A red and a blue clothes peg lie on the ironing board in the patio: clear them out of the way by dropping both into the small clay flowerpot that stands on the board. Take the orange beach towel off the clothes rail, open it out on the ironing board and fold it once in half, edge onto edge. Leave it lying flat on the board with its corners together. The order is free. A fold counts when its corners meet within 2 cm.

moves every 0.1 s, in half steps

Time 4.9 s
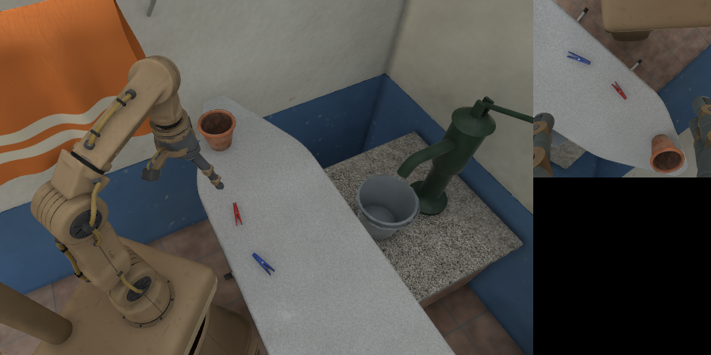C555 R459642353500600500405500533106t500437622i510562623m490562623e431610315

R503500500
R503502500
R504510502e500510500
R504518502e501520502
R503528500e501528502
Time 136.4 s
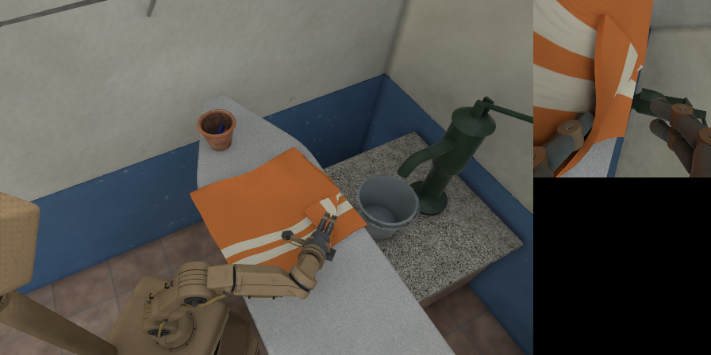C555 R534718365537547580520412542045t500470622i510529623m490529623e460684316

R506500518500496500500
R500500520500494500500
R496500521500494500500
R490500520500492500500
R487498523500490500500
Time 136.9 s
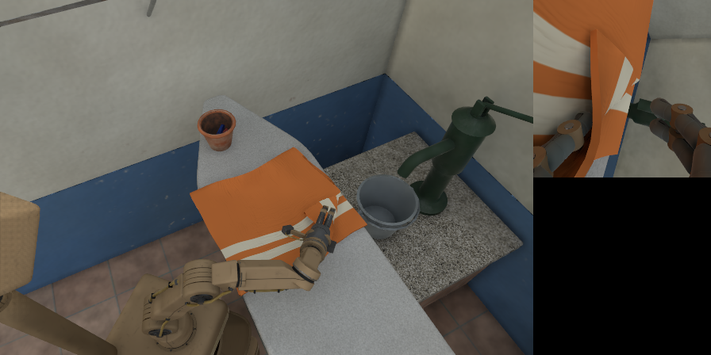C555 R533718370532547582517412544045t500470622i510529623m490529623e462686317

R487500523500490500500
R489500521500492500500
R490500523500492500500
R490500526500490500500
R489500524500490500500
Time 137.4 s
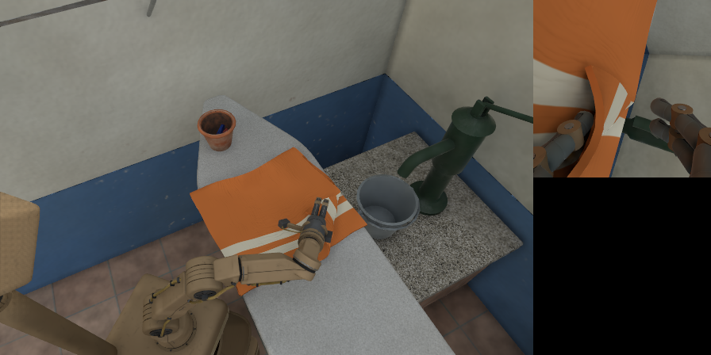C555 R530717377525547585513412545045t500470622i510529623m490529623e463686319

R487500523500492500500
R489500519500494500500
R494500515500496500500
hold
hold
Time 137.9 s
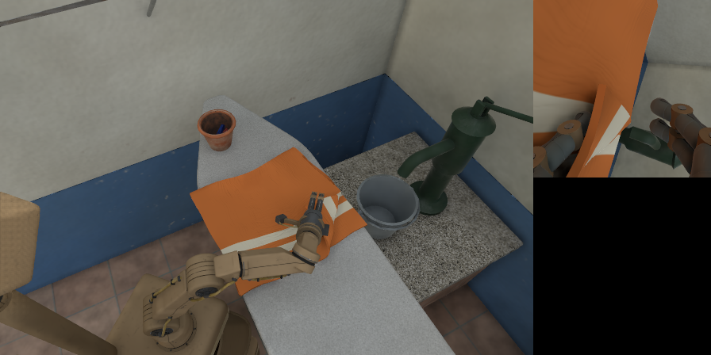C555 R528717380522547586511412546045t500470622i510529623m490529623e464687321

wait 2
Rt500502500i500498500m500498500
Rt500505500i500495500m500495500
hold
Rt500505500i500495500m500495500
Rt500505500i500495500m500495500
Rt500505500i500495500m500495500
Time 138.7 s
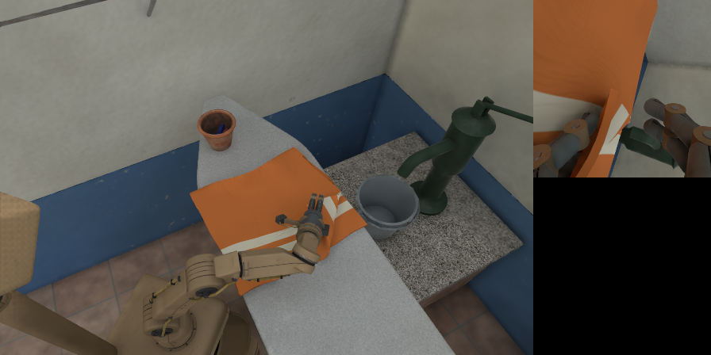C555 R528717380522547586511412546033t500476622i510523623m490523623e464687321

Rt500505500i500495500m500495500
Rt500505500i500495500m500495500
Rt500505500i500495500m500495500
Rt500505500i500495500m500495500
Rt500505500i500495500m500495500
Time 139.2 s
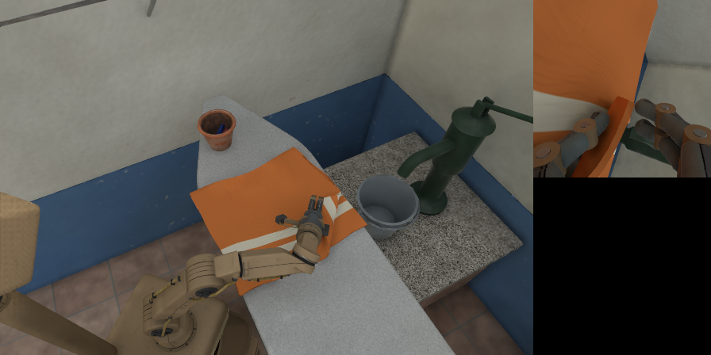C555 R528717380522547586511412546019t500483622i510516623m490516623e464687321

Rt500505500i500495500m500495500
Rt500505500i500495500m500495500
Rt500505500i500495500m500495500
Rt500505500i500495500m500495500
Rt500505500i500495500m500495500
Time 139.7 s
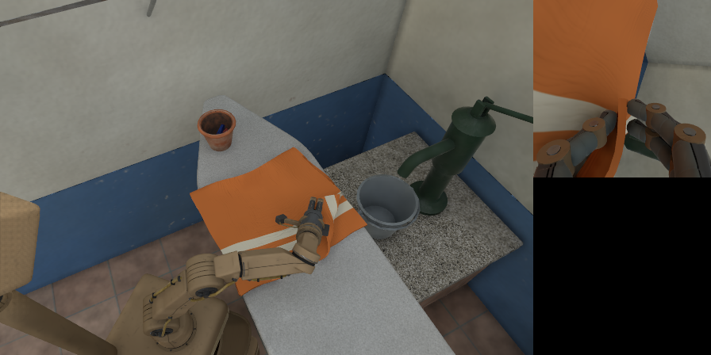C555 R528717380522547586511412546005t500490622i510510623m490509623e464687321

Rt500505500i500495500m500495500
Rt500505500i500494500m500494500
Rt500503499i500493499m500493499
Rt500502499i500492499m500492499
Rt500505498i500495498m500495498
Rt500513494i500490495m500491495
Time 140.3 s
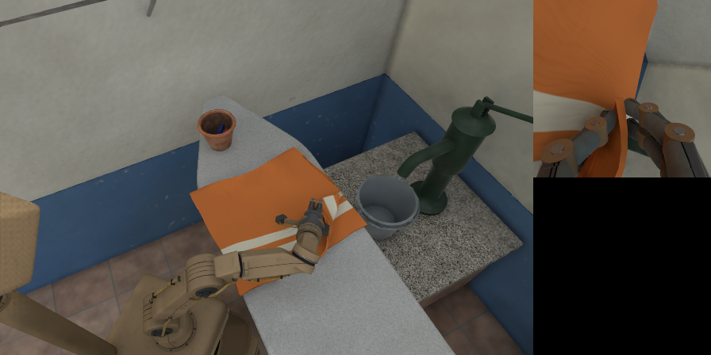C555 R528717380522547586511412546002t500490624i510506625m490506625e464687321

Rt500522489i500484492m500485492
Rt500527484i500479488m500480488
Rm500480489
R500502500t500525485i500480489
hold
R502504499
hold
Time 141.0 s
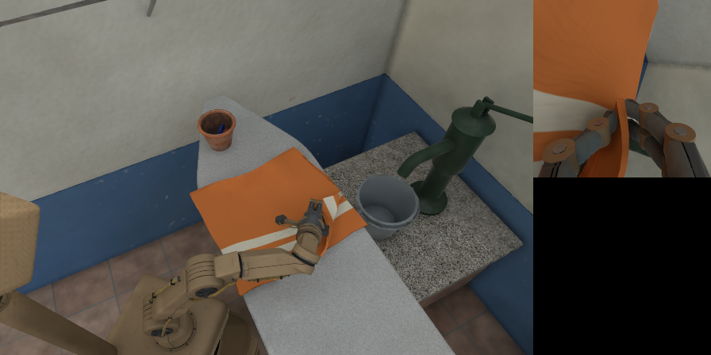C555 R528718380522547586511412546000t500492623i510505624m490505624e464687321

R502504499
hold
R502504499
hold
R502504499
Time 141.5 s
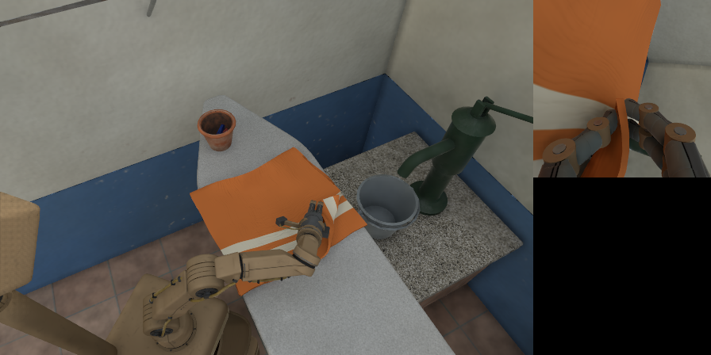C555 R528719379522547586511412546000t500492623i510505624m490505624e464687321

hold
R503504500
R502504499
hold
R500502500
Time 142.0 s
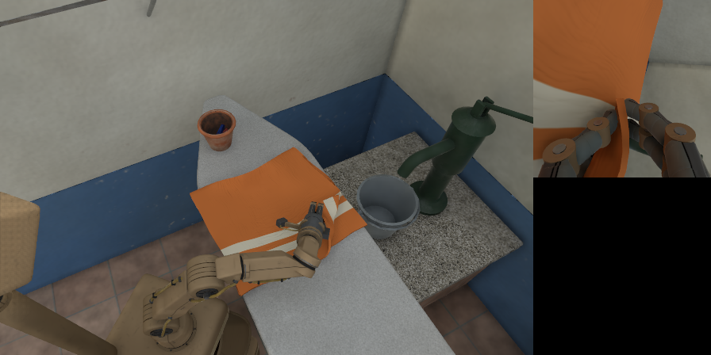C555 R528719379522547586511412546000t500492623i510505624m490505624e464687320

hold
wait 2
R506494498505508516500
R511486494513520536500
R515480490519530554500
R520476490522538567500
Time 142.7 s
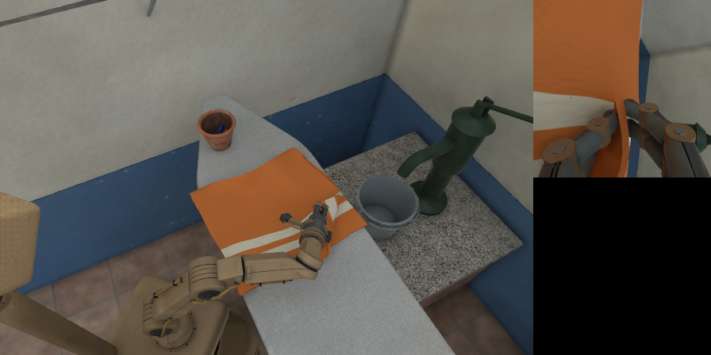C555 R530717377522545587539415535000t500492623i510505624m490505624e465688320

R521484488522538567500
R523492487521538562500
R527494486520536561500
R527494486520536558500
R529492488522536557500
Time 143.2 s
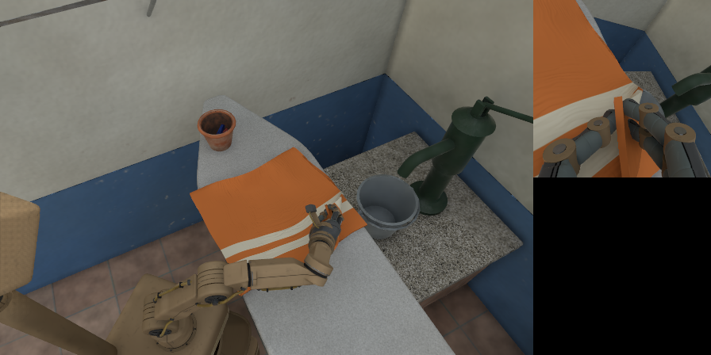C555 R537714374526542587587451498000t500493623i510505624m490505624e469691318

R528492491524534557500
R527494492526534559500
R526496495524532557500
R526502495526532556500
R528508496527532557500
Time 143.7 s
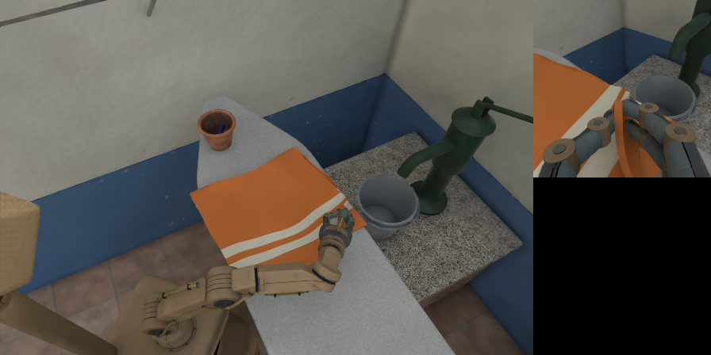C555 R543712372531538587594501466000t500493623i510505624m490505624e473695317

R528512496527532557500
R528514496527532557500
R526516497527530560500
R524518501528530562500
R524522501531532565500
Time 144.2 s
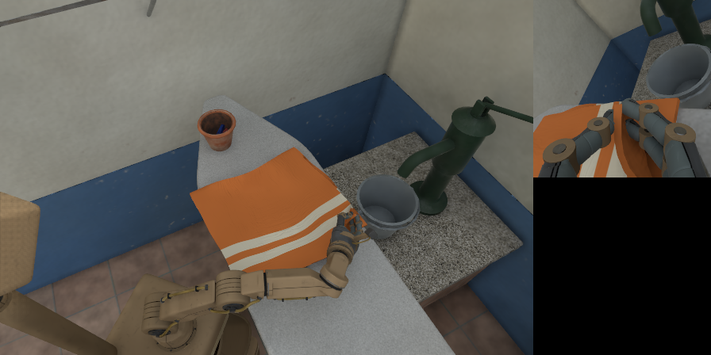C555 R551716370536534587564559450000t500493623i510505624m490505624e477701317

R524522501532532567500
R518518501525524551500
R511512501516514530500
R504506502507508515500
hold
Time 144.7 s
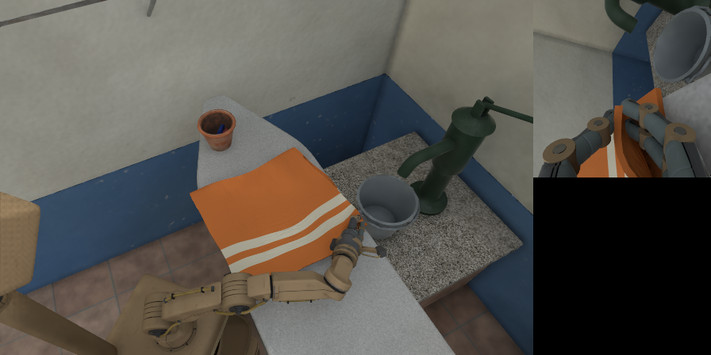C555 R555720370540532586519589458000t500492623i510506624m490505624e480704318

hold
R501500502
hold
hold
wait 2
R503502500497498492500
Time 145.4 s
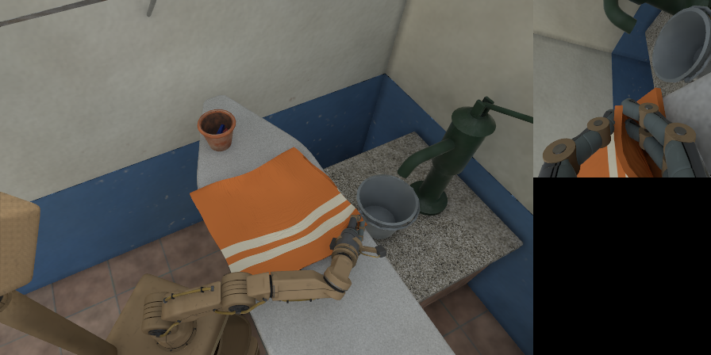C555 R555720370540533586518589458000t500492623i510506624m490505624e480704318

R507502502495494484500
R510504503492492473500
R511508501487490467500
R512506503487490467500
R512506503489492470500
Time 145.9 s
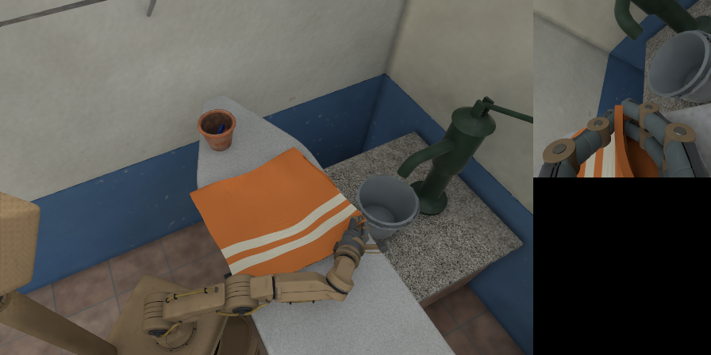C555 R558722371541531586542577452000t500492623i510506624m490505624e482708318

R507504502494496479500
R503500500497498490500
hold
R501500502
hold
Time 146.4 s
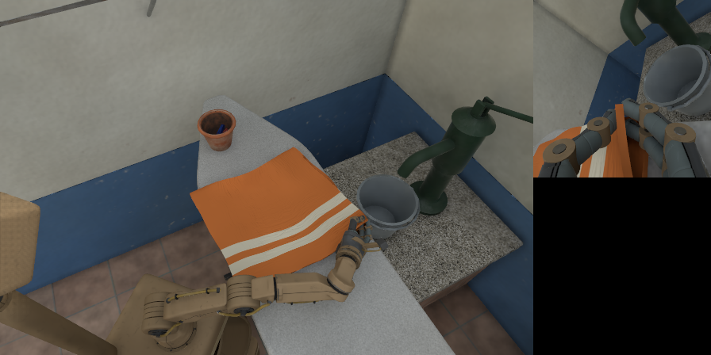C555 R559722371542529586551571451000t500492623i510506624m490505624e482709318

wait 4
R498500501
hold
hold
hold
Rt500522487i500483491m500483491
Rt500510493i500493495m500493495
R500498503t500497498i500505498m500505498
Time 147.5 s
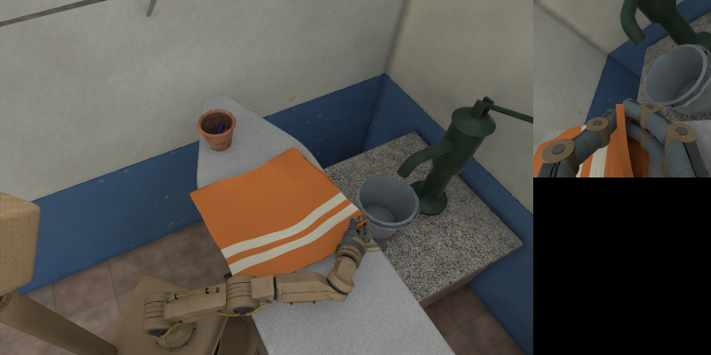C555 R559722371542529586551571451001t500491622i510507624m490507624e482708318

R500496503t500492499i500509499m500509499
R500494500t500492500i500509500m500509500
R500494500
R501496502i500502500m500503500
R503498500t500500501
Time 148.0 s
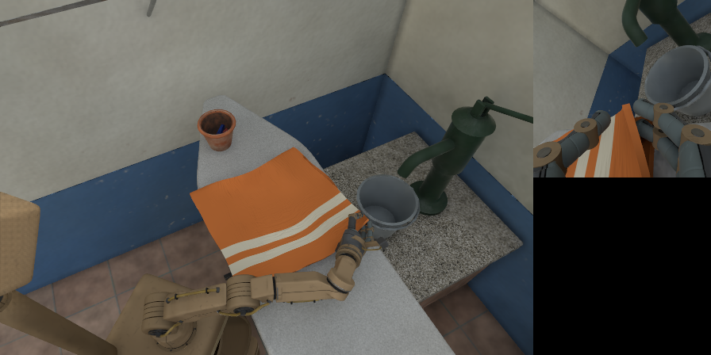C555 R559720371542529586551571451018t500483622i510516623m490516623e482709318

R507496492500504500500m500499500
R513496485500510500500t500501500
R519498475502514499500
R521498466502518499500
R517498464498516501500
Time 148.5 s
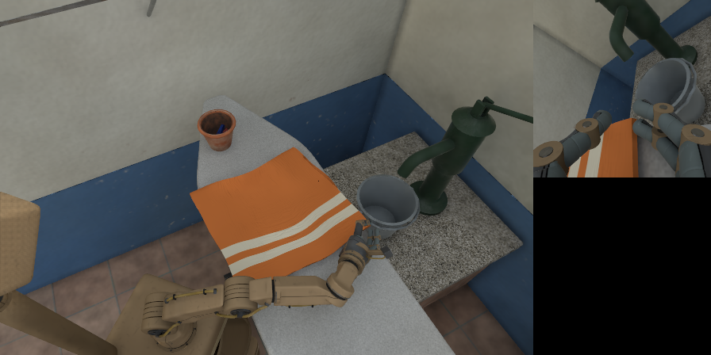C555 R563720364552528581545571446017t500484622i510515623m490515623e481706316

R510500467497512502500
R502492470498510501500
R497482470498510501500
R492474471498510501500
R493468472500508500500
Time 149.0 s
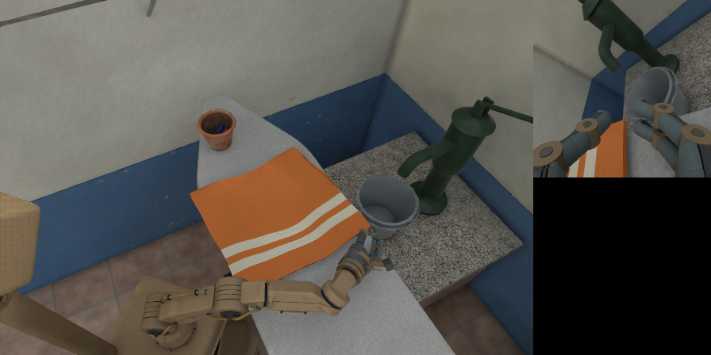C555 R563715355559530575539571441017t500484622i510515623m490515623e477700313

R496468478502506499500
R496476485502506499500
R499486493
hold
hold
hold
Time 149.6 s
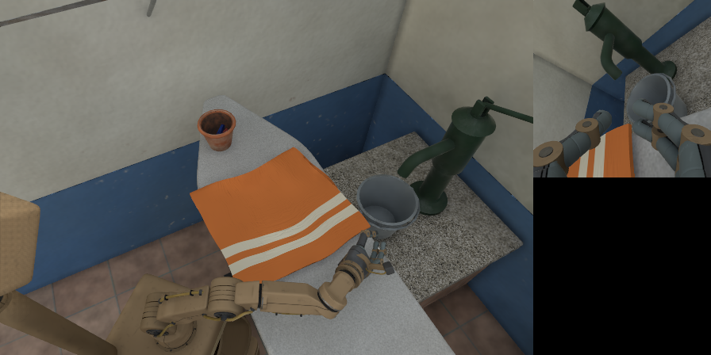C555 R562711352561529573537571441017t500484622i510515623m490515623e474697312

R495492484504504502500t500494500i500505500m500506500
R491482466509508505500t500488500i500511500m500511500
R489472450513512510500t500484500i500516500m500516500
R488468439517514512500t500482500i500518500m500518500
R484470431520514512500t500482500i500519500m500519500
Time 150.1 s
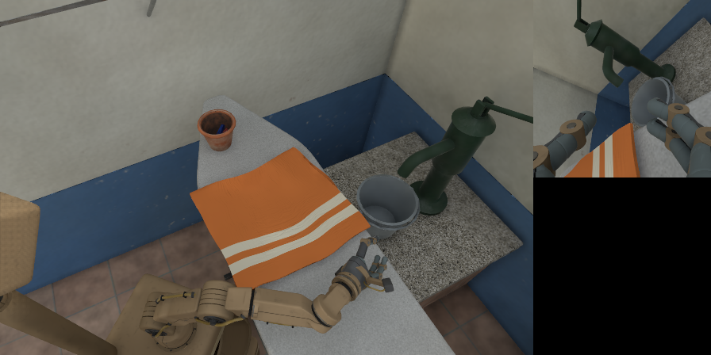C555 R560705341566526571528579445046t500469622i510529623m490529623e470692308

R485476428517514512500t500481500i500519500m500519500
R485480428516514510500t500481500i500519500m500519500
R485486428516514510500t500482500i500519500m500519500
R486490427516514510500t500485500i500515500m500515500
R486494424514514512500t500491499i500510499m500510499
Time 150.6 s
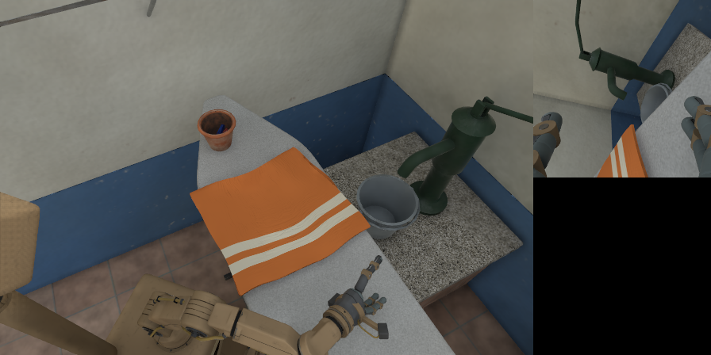C555 R555700320572522566512589457104t500441623i510559624m490559624e464689301

R485494425513512510500
R486494430513512510500
R490496445512510509500t500499500
R493498462508508504500
R497500480504504502500
